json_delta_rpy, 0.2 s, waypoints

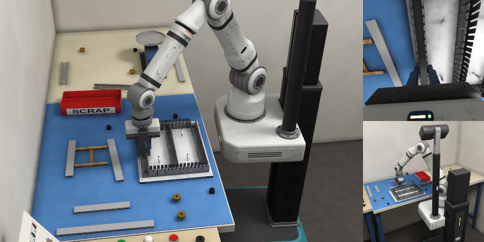R 459 292 884, 0 0 -100, -100 -8 0, 24. Base. Camera 422 1657 1959, -5 -82 -57, -100 6 0

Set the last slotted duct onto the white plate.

{"arm": {"position": {"x": 0.2, "y": 0.1, "z": 1.8}, "rotation": {"roll": -0.1, "pitch": -0.1, "yaw": 0.0}, "grip": 0.35}, "base": {"forward": -0.1, "left": 0.0, "turn_left": 0.0}}
